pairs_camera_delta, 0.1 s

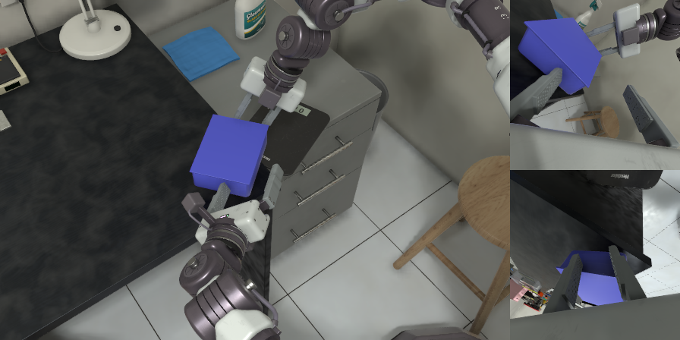R -13 -89 1092, -42 60 68, 89 42 18, 44. L -9 22 968, 23 -62 75, 82 -29 -50, 104. Camera 1038, 0 -59 -81

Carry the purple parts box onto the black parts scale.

R: position x=+3 y=-4 z=+0 rotation rx=+0.0 ry=-1.2 rz=-1.0 | L: position x=+9 y=-9 z=+3 rotation rx=+1.0 ry=+0.1 rz=+0.0 grip=+1
